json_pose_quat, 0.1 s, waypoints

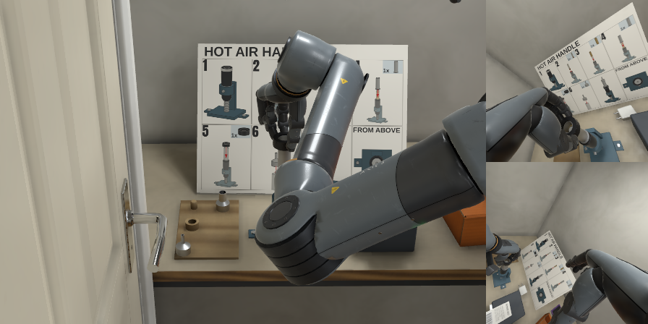R 504 -38 475, 0 0 -100, 100 0 0, 96, tips 17 -13 122, 29 106 123, 6 107 125, -18 107 121. L 606 162 211, 0 -1 -100, -98 19 0, 32, tips 17 -22 123, 26 -70 125, 6 -71 124, -14 -43 57. Camera -388 891 909, 72 -46 -52, -55 -84 -1
{"right": {"position": [0.504, -0.038, 0.475], "rotation": [0.000, -0.707, -0.707, 0.000], "gripper": 0.096, "thumb": [0.017, -0.013, 0.122], "index": [0.029, 0.106, 0.123], "middle": [0.006, 0.107, 0.125], "ring": [-0.018, 0.107, 0.121]}, "left": {"position": [0.606, 0.162, 0.211], "rotation": [0.004, 0.635, -0.773, 0.006], "gripper": 0.032, "thumb": [0.017, -0.022, 0.123], "index": [0.026, -0.070, 0.125], "middle": [0.006, -0.071, 0.124], "ring": [-0.014, -0.043, 0.057]}}

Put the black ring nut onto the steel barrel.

{"right": {"position": [0.503, -0.038, 0.476]}, "left": {"position": [0.605, 0.163, 0.203], "rotation": [-0.001, 0.637, -0.771, 0.003], "gripper": 0.018, "thumb": [0.019, -0.038, 0.120], "index": [0.025, -0.060, 0.123], "middle": [0.006, -0.064, 0.122], "ring": [-0.013, -0.042, 0.056]}}
